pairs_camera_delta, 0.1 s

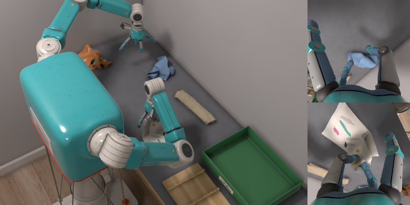R -2 73 1746, -3 64 77, -55 -65 52, 1, tips 0 -7 120, 75 0 122, 0 8 119, -76 0 122. L -79 -287 2004, 0 65 76, -34 -71 61, 44, tips 0 29 123, 96 0 108, 0 -28 123, -95 0 110. Base. Camera 1484, 2 -65 -76

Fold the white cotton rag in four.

R: position x=+5 y=+8 z=-1 rotation rx=+0.9 ry=-0.3 rz=+0.3 grip=-1 thumb thumb_x=+0 thumb_y=+11 thumb_z=-7 index index_x=+0 index_y=+0 index_z=+0 middle middle_x=+0 middle_y=-15 middle_z=-9 ring ring_x=+0 ring_y=+0 ring_z=+0 | L: grip=+1 index index_x=+1 index_y=+0 index_z=+0 middle middle_x=+0 middle_y=-1 middle_z=+0 ring ring_x=-1 ring_y=+0 ring_z=-1 | base forward=+0 left=+0 turn_left=+0.0
